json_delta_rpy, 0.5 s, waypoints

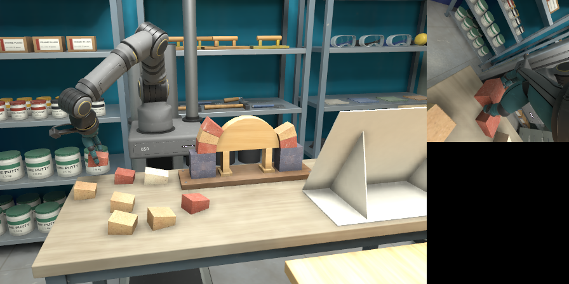R 338 -181 82, -1 20 -98, -100 -7 0, 44, tips 13 11 104, 17 67 105, 3 67 105. Base. Camera 1329 -3 423, -94 17 -30, 18 98 -1

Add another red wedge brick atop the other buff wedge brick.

{"arm": {"position": {"x": 11.4, "y": 118.9, "z": 72.3}, "rotation": {"roll": -4.9, "pitch": 0.2, "yaw": 34.3}, "grip": 0.36, "thumb": {"thumb_x": 1.8, "thumb_y": 27.7, "thumb_z": -6.8}, "index": {"index_x": -0.3, "index_y": -18.7, "index_z": -3.8}, "middle": {"middle_x": 0.4, "middle_y": -11.4, "middle_z": -2.8}}, "base": {"forward": 0.0, "left": -0.2, "turn_left": 0.0}}
